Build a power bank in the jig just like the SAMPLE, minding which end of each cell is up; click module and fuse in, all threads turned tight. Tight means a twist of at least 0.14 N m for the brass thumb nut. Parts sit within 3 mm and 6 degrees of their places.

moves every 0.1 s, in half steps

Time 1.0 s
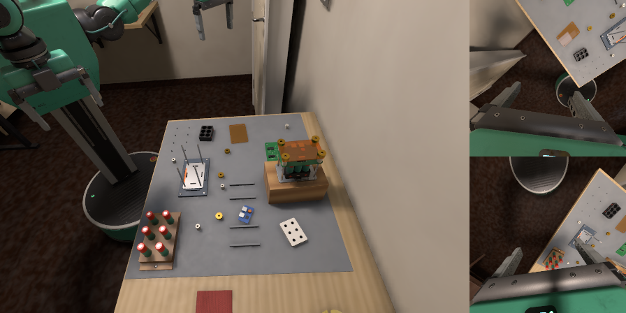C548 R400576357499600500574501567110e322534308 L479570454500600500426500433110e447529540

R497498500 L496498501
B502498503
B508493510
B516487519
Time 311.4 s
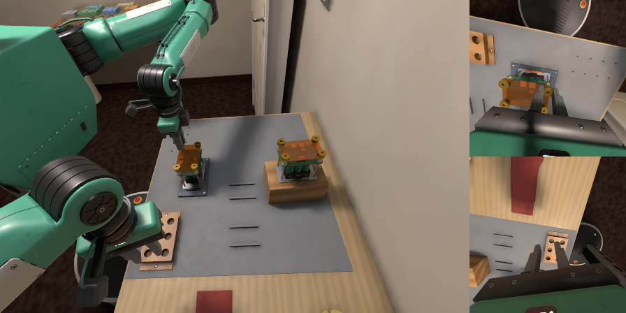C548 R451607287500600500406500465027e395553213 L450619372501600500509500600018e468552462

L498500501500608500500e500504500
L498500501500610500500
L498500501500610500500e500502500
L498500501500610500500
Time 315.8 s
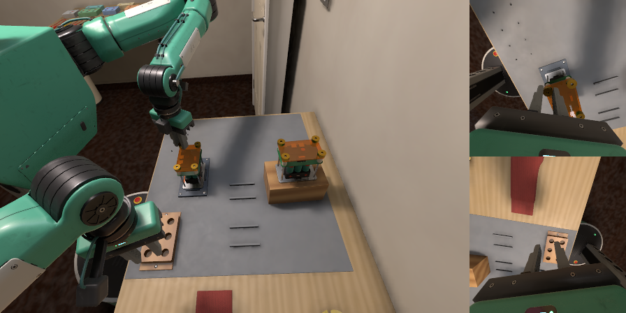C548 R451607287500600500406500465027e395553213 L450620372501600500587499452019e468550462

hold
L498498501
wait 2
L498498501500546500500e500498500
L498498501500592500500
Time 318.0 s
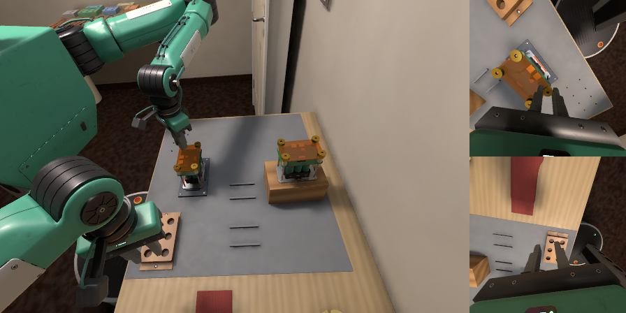C548 R451607287500600500406500465027e395553213 L450620372501600500440501580019e468553462

L498498501500610500500
L498498501502608499500
L498498501502608499500e502504499
L498498501500610500500
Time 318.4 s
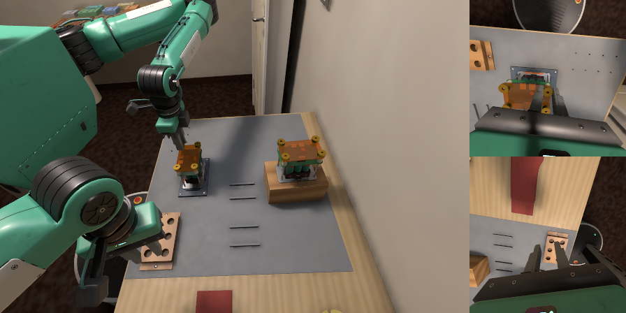C548 R451607287500600500406500465027e395553213 L450620372501600500519500598019e469553462

L498498501500610500500e500502500
L498498501502608499500
L498498501502608499500e501498494
L498500501500610500500
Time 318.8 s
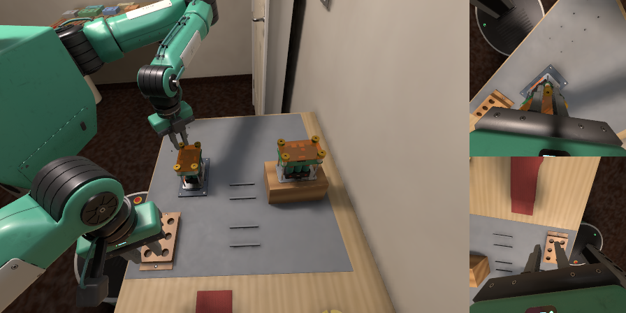C548 R451607287500600500406500465027e395553213 L450620372501600500585499552019e469553462

L498498501500610500500
L498498501502602499500e502500499
L498498501502562499500
L498498501500522500500
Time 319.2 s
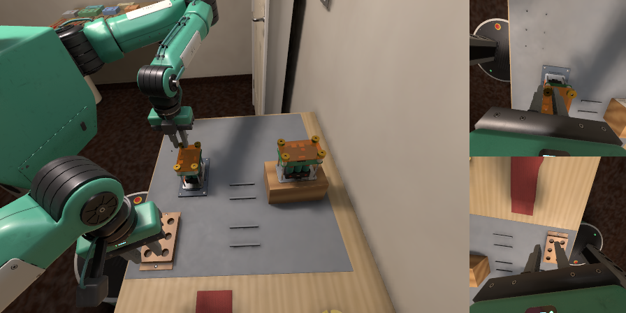C548 R451607287500600500406500465027e395553213 L450620372501600500600499496019e469553462

hold
hold
L498498501500452500510
L498498501500406500508
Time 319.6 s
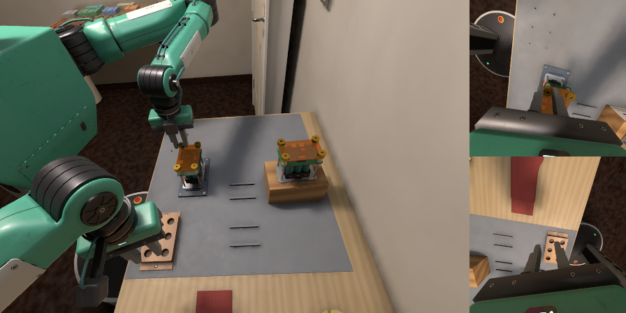C548 R451607287500600500406500465027e395553213 L450620372501600500598499519027e469553462

L498498501500392500500e500496497
L498500501500392500500
L497498500499390498500
L497498500499390498500e501498502
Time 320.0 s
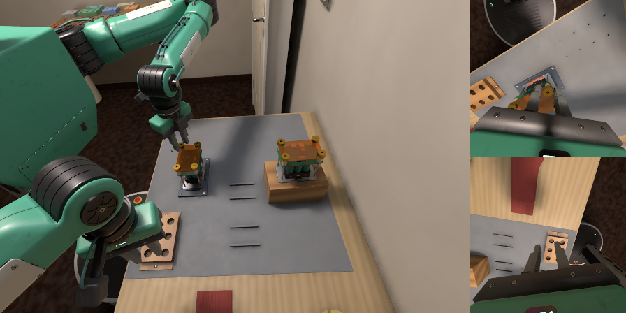C548 R451607287500600500406500465027e395553213 L450620372501600500560499580027e469553462

L498498501500392500500
L498500501500392500500e501498502
L498500501500390500500
L498498501500390500500e500496497
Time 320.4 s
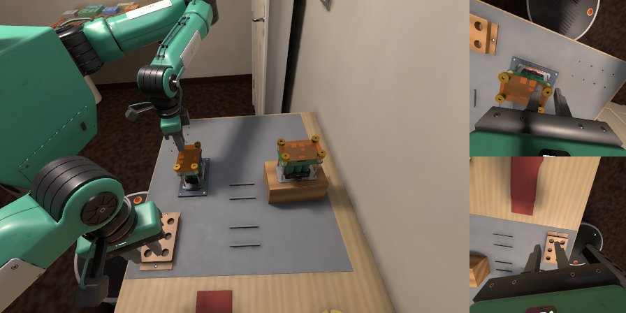C548 R451607287500600500406500465027e395553213 L450620372501600500472500596027e469553462

L498498501499390498500
L498498501499390498500
L498500501498392501500e499496498
L498500501498392501500
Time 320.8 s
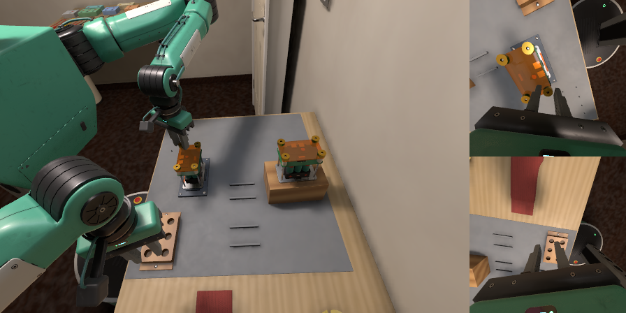C548 R451607287500600500406500465027e395553213 L450620372501600500410501544027e468552462

L497498500500390500500
L497498500500390500500
L498498501500392500500e500496497
L498498501500392500500
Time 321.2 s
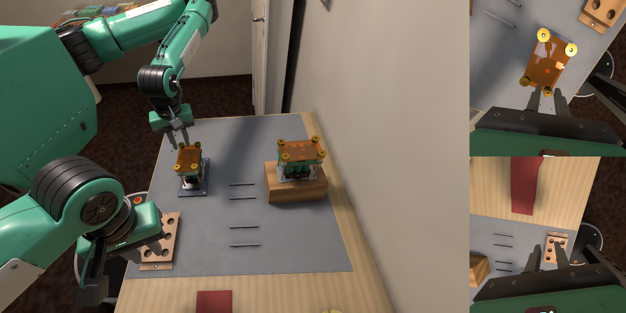C548 R451607287500600500406500465027e395553213 L450620372501600500407501463027e469551462

L498498501499390498500
L498498501497390500500e497494500
L498498501497392500500
L498498501500392500500
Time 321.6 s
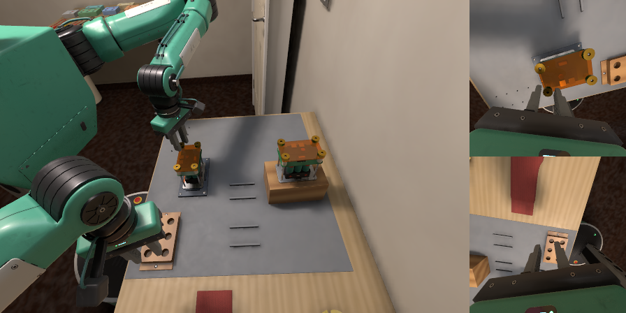C548 R451607287500600500406500465027e395553213 L450620372501600500465500406027e468550462

L498500501500390500500
L497498500498390501500e500498503
L497498500497392500500
L498498501499392498500
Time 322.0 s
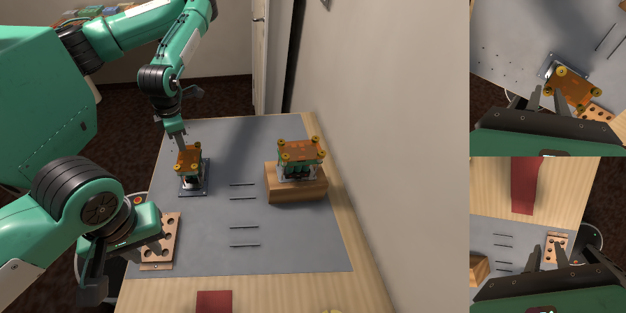C548 R451607287500600500406500465027e395553213 L450620372501600500546499411027e468550462

L498500501500390500500e501496494
L498498501500398500500
L498498501500438500500
L498498501500478500500
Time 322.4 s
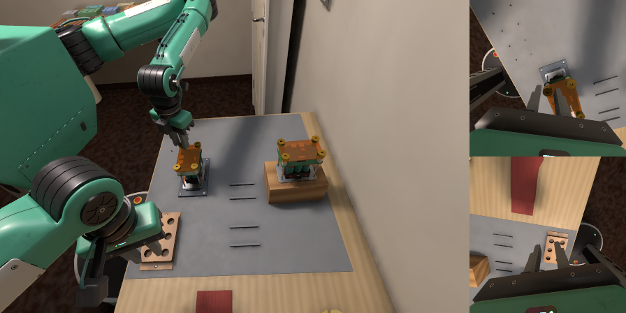C548 R451607287500600500406500465027e395553213 L450620372501600500588499452027e468549461

hold
L497500500499500498473
hold
hold
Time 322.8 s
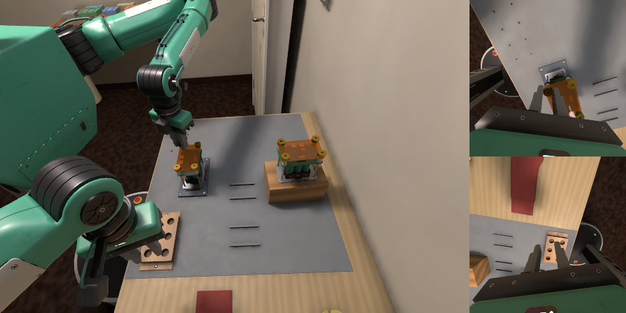C548 R451607287500600500406500465027e395553213 L450620372501600500588499453019e468549461

L498498501
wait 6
L498496501500546500500
L498496501500594500500e499502498
L498498501500608500500
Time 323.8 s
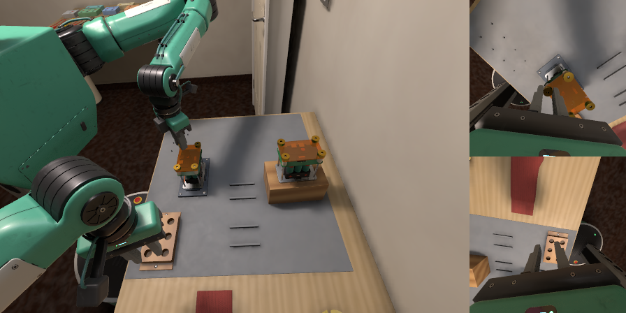C548 R451607287500600500406500465027e395553213 L450620372501600499559499419019e468550462

L498498501501608502500
L498498501503610500500e503502500
L498498501502610499500
L498498501502610499500
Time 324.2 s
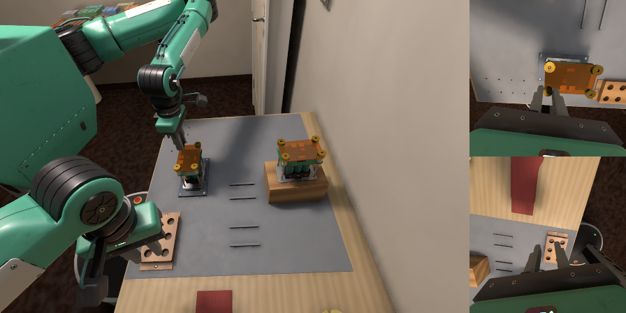C548 R451607287500600500406500465027e395552213 L450620372501600499490500401019e468551462

L498498501502610499500e500498497
L498498501502608499500
L498498501502608499500
L498498501502610499500
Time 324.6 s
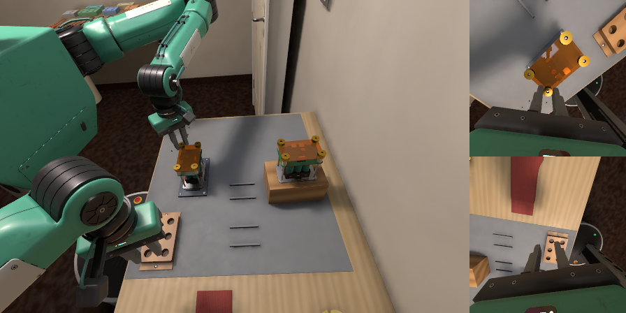C548 R451607287500600500406500465027e395553213 L450620372501600499414501449019e468551462

L498498501502610499500e502502499
L498498501502610499500
L498498501502610499500e501498494
L498498501502608499500
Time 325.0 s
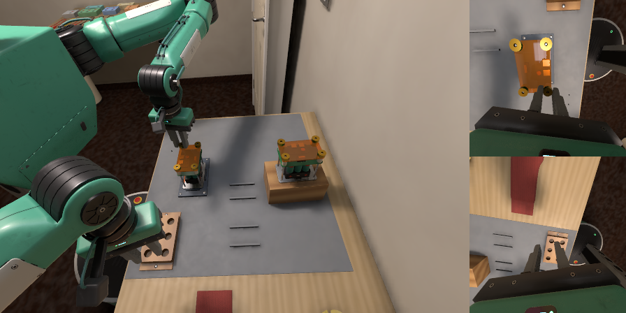C548 R451607287500600500406500465027e395553213 L450620372501600500405501530019e468552462

L498498501502608499500
L498498501502610499500e502502499
L498498501500610500500
L498498501500608500500
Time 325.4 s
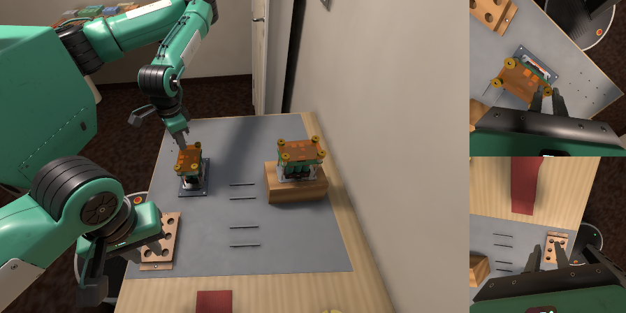C548 R451607287500600500406500465027e395552213 L450620372501600499458501591019e468552462

L498498501502610499500e501500502
L498498501502610499500
L498498501502608499500
L498498501500610500500e499500498
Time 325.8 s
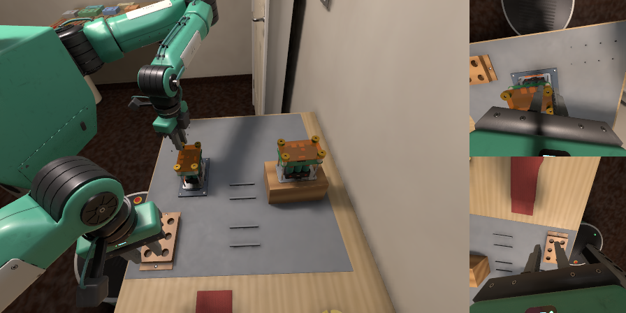C548 R451607287500600500406500465027e395553213 L450620372501600499539500592019e468553462

L497498503502610499500
L497498503502608499500
L498498501503610500500
L498498501503610500500e503498500
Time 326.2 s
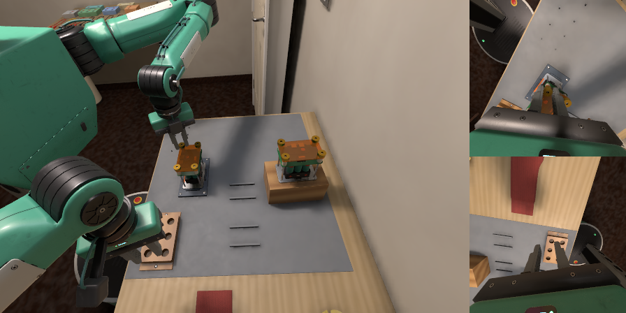C548 R451607287500600500406500465027e395553213 L450620372501600500595499532019e469554462

L498498501500602500500
L498498501500562500500
L498498501500520500500
L498498501500504500500
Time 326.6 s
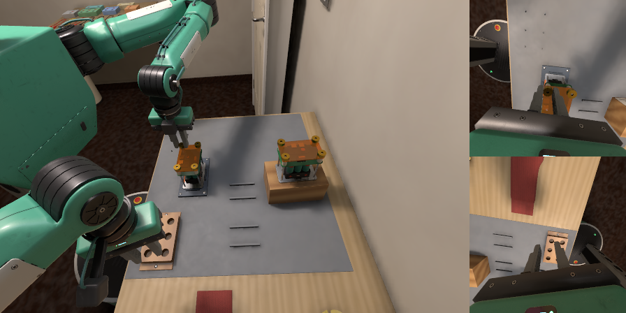C548 R451607287500600500406500465027e395553213 L450620372501600500600499495019e469554462

hold
hold
L498498501500452500510
L498498501500406500508e500496497
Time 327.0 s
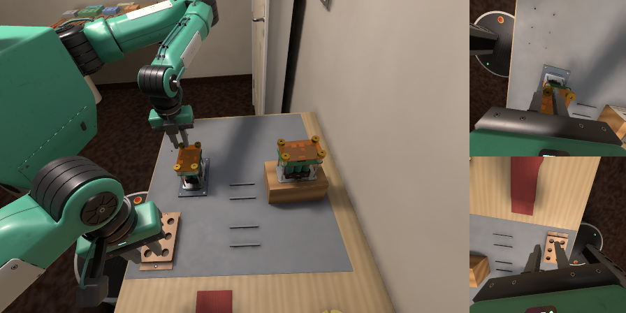C548 R451607287500600500406500465027e395553213 L450620372501600500598499519028e469554462

L497498503499392498500
L498498501499392498500
L498498501500392500500e501500502
L498498501498390501500
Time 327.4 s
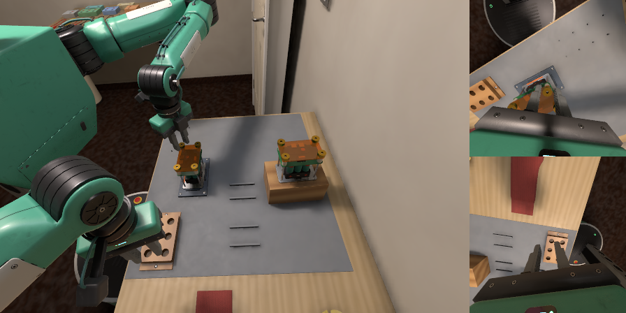C548 R451607287500600500406500465027e395553213 L450620372501600500553500585027e469553462

L497498500499390498500e500494497
L497498500500390500500
L498498501500392500500
L498500501500392500500e501500502
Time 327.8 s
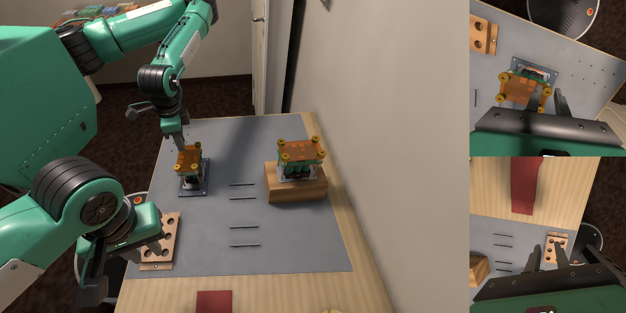C548 R451607287500600500406500465027e395553213 L450620372501600500472500596027e468553462

L498498501500390500500
L498498501500390500500e500494500
L498500501499390498500
L497498500499392498500
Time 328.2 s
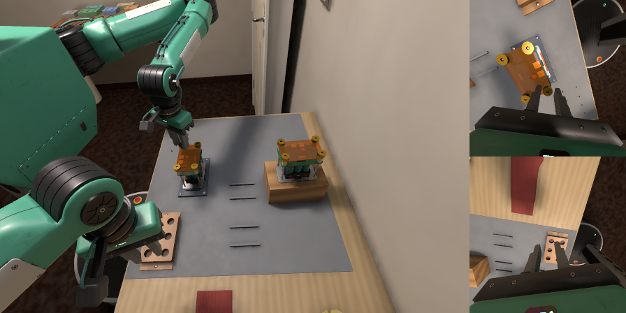C548 R451607287500600500406500465027e395553213 L450620372502600500410502544027e468552462

L497498500498392501500e500498500
L498500501498390501500
L498498501500390500500
L498498501500390500500e500494497
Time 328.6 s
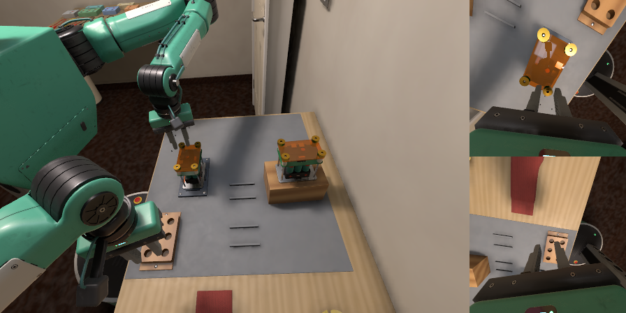C548 R451607287500600500406500465027e395553213 L450620372501600500404501472027e468552462

L498498501500392500500
L497498500497392500500
L497498500497390500500
L498498501500390500500e501496502
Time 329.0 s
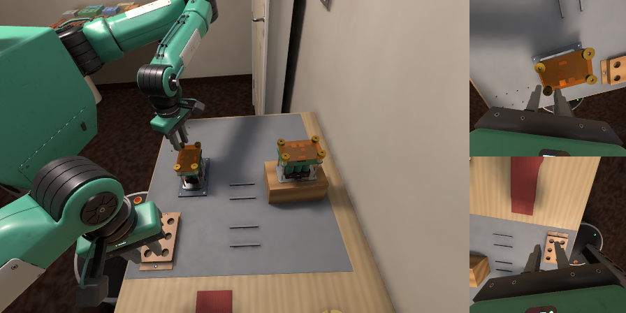C548 R451607287500600500406500465027e395553213 L450620372501600500465500406027e468551462

L498500501500390500500
L498498501500390500500e500496500
L498498501498392501500
L498498501497392500500
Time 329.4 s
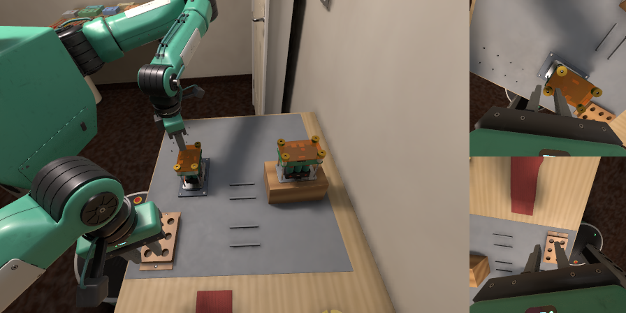C548 R451607287500600500406500465027e395553213 L450620372501600500546499411027e468550462

L498500501499390498500e500498497
L497500500500398500500
L497498500500438500500
L498498501500478500500
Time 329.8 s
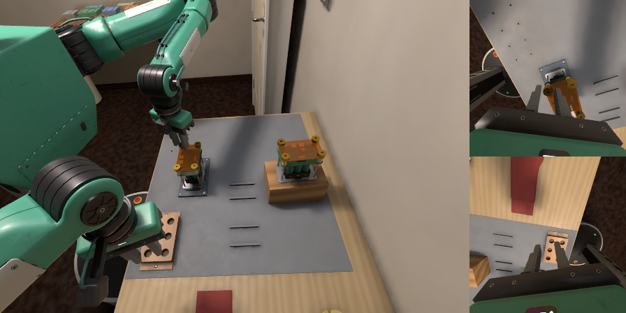C548 R451607287500600500406500465027e395553213 L450620372501600500588499452027e468550462

hold
L498500501500500500473
hold
hold
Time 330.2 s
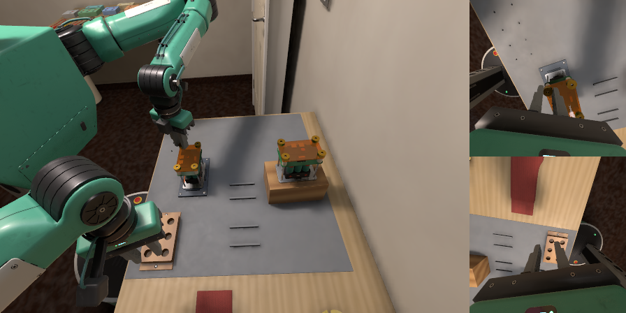C548 R451607287500600500406500465027e395553213 L450620372501600500588499453018e468550462

hold
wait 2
L498498501500548500500e500496503
L498498501500594500500
L498498501500608500500
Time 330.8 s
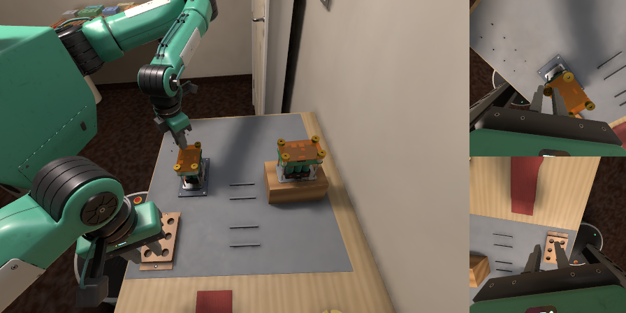C548 R451607287500600500406500465027e395553213 L450620372501600500558499419018e468550462

L497498503500608500500e500504503
L497498503502608499500
L498498501502608499500
L497498503500610500500e499502498
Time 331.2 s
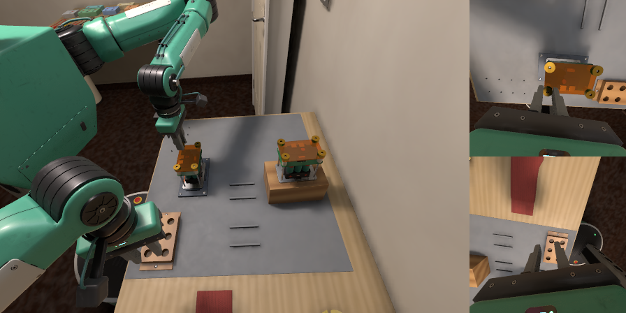C548 R451607287500600500406500465027e395553212 L450620372501600499480500402018e468551462

L497498503500610500500
L497498503503610500500
L498498501503608500500e503504497
L498498501502608499500
